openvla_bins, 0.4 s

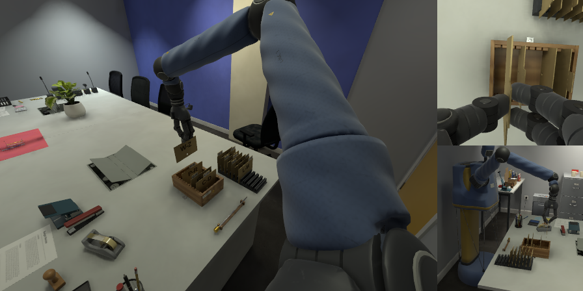R -175 -40 922, 8 85 51, 76 28 -59, 0, tips 0 -10 175, 15 8 177, -15 8 177. Base. Head -44 31. Camera 1490, 0 -86 -52

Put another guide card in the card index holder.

119 174 157 128 128 128 0 128 128 128 128 128 128 128 128 128 128 128 128 128 128
